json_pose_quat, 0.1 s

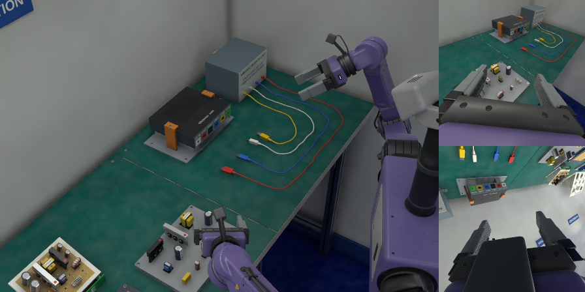R 361 -383 1113, 84 26 -47, -20 96 18, 94. L 509 79 1021, 32 -87 -39, -95 -30 -11, 94. Base. Camera 293 967 2084, 17 -73 -67, -98 -21 -2
{"right": {"position": [0.361, -0.383, 1.113], "rotation": [0.499, -0.039, 0.856, 0.130], "gripper": 0.094}, "left": {"position": [0.509, 0.079, 1.021], "rotation": [0.290, 0.652, -0.517, 0.473], "gripper": 0.094}, "base": [0.000, 0.000, 0.000]}

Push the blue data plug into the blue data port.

{"right": {"position": [0.362, -0.383, 1.112], "rotation": [0.497, -0.048, 0.857, 0.124]}, "left": {"position": [0.509, 0.079, 1.020]}}
